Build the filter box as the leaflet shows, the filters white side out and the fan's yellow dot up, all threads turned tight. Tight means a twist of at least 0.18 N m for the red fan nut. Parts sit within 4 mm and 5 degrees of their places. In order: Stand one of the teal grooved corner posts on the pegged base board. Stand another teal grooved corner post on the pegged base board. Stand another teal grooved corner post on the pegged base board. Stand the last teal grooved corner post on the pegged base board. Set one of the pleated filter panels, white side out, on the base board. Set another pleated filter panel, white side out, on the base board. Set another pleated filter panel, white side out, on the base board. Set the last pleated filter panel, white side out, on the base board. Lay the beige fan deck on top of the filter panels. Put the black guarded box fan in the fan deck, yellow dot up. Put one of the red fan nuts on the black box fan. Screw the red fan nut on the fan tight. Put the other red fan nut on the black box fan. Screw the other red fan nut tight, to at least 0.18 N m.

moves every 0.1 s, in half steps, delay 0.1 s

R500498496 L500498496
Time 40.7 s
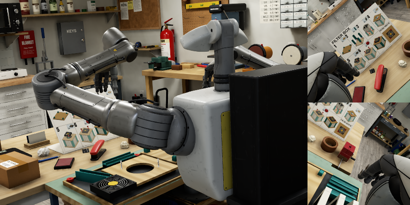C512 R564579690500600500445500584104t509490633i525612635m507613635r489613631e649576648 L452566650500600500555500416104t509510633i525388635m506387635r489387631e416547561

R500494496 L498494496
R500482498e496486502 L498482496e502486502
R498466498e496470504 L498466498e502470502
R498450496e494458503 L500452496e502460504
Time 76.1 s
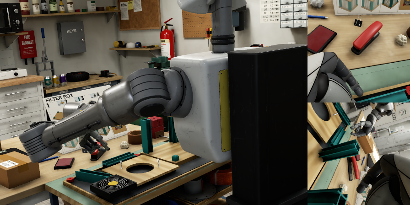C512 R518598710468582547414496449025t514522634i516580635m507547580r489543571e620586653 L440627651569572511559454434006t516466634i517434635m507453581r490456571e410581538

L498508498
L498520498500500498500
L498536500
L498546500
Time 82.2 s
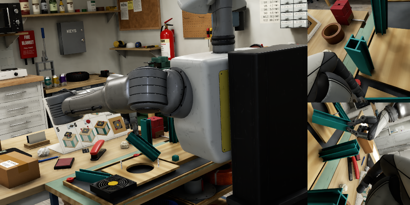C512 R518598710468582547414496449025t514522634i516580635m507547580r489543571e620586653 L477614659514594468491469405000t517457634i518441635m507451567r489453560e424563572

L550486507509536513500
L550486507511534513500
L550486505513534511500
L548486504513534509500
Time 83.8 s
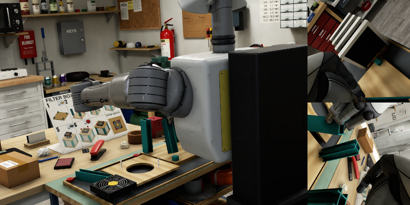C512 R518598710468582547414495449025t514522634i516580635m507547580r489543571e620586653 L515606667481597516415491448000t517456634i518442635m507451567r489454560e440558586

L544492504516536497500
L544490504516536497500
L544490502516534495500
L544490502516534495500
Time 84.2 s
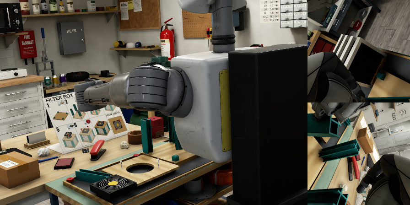C512 R518598710468582547414495449025t514522634i516580635m507547580r489543571e620586653 L525604669488594531404497471000t517456634i518442635m507451567r489454560e442559588

L542492504515536493500
L542492506515536493500
L542492506515534491500
L544494504515534491500
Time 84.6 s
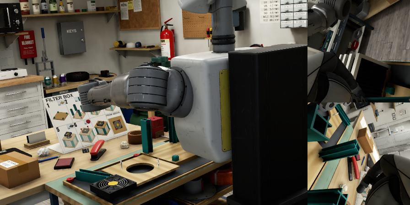C512 R518598710468582547414496449025t514522634i516580635m507547580r489543571e620586653 L534603671502591542400504496000t517456634i518442635m507451567r489454560e446560590

L542494506513534491500
L540494504513534491500
L534494503511530491500
L524496502507522493500
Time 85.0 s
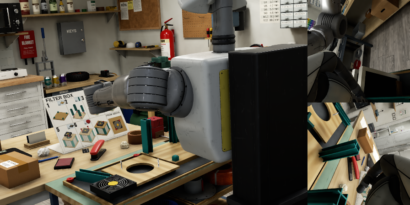C512 R518598710468582547414495449025t514522634i516580635m507547580r489543571e620586653 L543602672518586548402509520000t517456634i518442635m507451567r489454560e451563592

L516496501505514494500
hold
hold
hold
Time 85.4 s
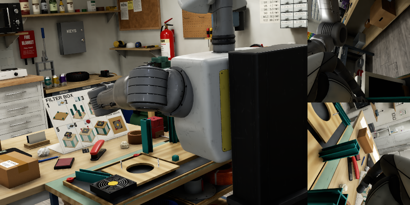C512 R518598710468582547414495449025t514522634i516580635m507547580r489543571e620586653 L546602673523585548404511526000t517456634i518442635m507451567r489454560e453564592

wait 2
L498498496
hold
L498498496502502500500
hold
L498498498500500500500
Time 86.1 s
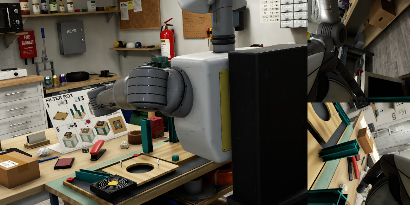C512 R518598710468582547414495449025t514522634i516580635m507547580r489543571e620586653 L545602673523584548404511527000t517456634i518442635m507451567r489454560e453564592

L498498496500500500500
L500498496502504502500
L499500494504508504500
L499502494506512505500
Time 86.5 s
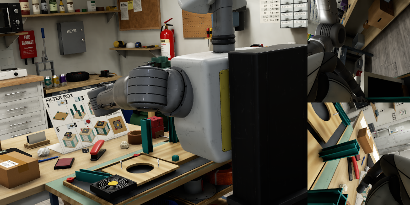C512 R518598710468582547414495449025t514522634i516580635m507547580r489543571e620586653 L545603673523584548405510529000t517456634i518442635m507451567r489454560e453564593

L497504494507516507500
L497506492509516507500
L499506492508516505500
L499510494506512505500
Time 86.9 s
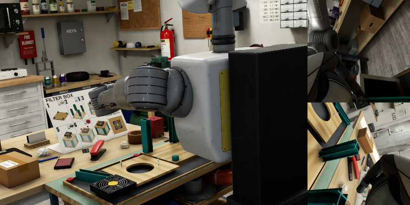C512 R518598710468582547414495449025t514522634i516580635m507547580r489543571e620586653 L545604672525583550408504540000t517456634i518442635m507451567r489454560e454564593

L500514496
L500522496
L498526496e504512498
L498522496e506510501
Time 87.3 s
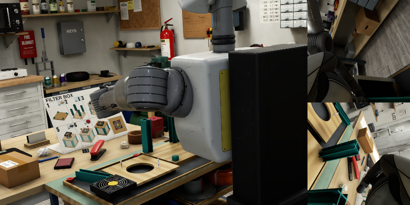C512 R518598710468582547414495449025t514522634i516580635m507547580r489543571e620586653 L545609672526582551409502542000t517456634i518442635m507451567r489454560e455567593

L498516496e506508501
L500508496
hold
hold
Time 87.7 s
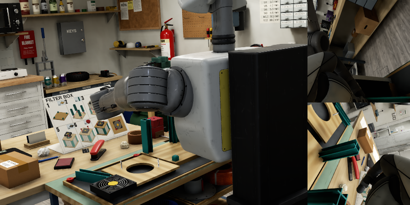C512 R518598710468582547414495449025t514522634i516580635m507547580r489543571e620586653 L545611672526582551409502542000t517456634i518442635m507451567r489454560e455567592

hold
Lt504476489i504521490
Lt501492497i501507497
Lt500501500i500499500
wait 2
Lt500500499i500499500
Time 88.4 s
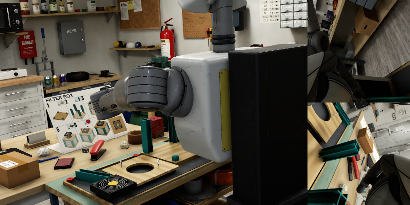C512 R518598710468582547414495449025t514522634i516580635m507547580r489543571e620586653 L545611672526582551409502542000t517458634i518440635m507451567r489454560e455567592

Lt500502500i500497500
Lt499506500i499494500m500501503r500501503
Lt499506500i499493500m500501505r500501506
Li499496501m500501508r500501507
